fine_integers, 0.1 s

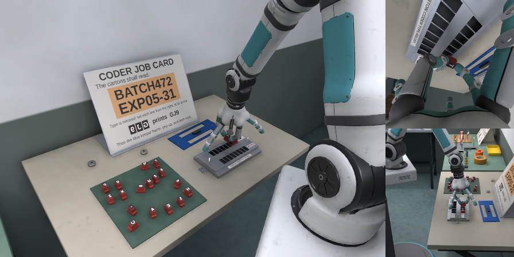R 365 -358 66, 8 -22 -97, 74 -63 21, 85, tips 0 -16 147, 112 -36 129, 11 14 148, -69 95 129, -112 -36 129. Camera 174 427 604, 33 -77 -55, -90 -43 6
36522,-35840,6634,26421,12013,-261,8456,0,-1593,14716,11169,-3624,12945,1071,1385,14812,-6871,9519,12947,-11170,-3621,12945

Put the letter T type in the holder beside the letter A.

36134,-36476,6164,26382,11986,-351,8257,0,-1456,14660,11194,-3627,12924,997,1195,14735,-6883,9540,12927,-11195,-3627,12924
